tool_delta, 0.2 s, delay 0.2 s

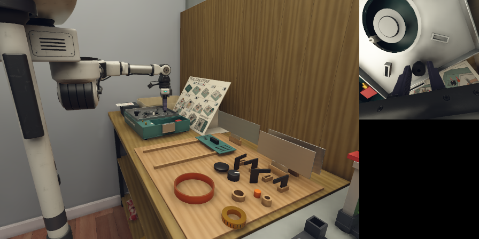R -88 274 1148, 0 100 0, -18 0 98, 31. Base. Camera 1217, 0 29 96, 100 -1 0

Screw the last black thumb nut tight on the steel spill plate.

R500500500500500499469 B500500500
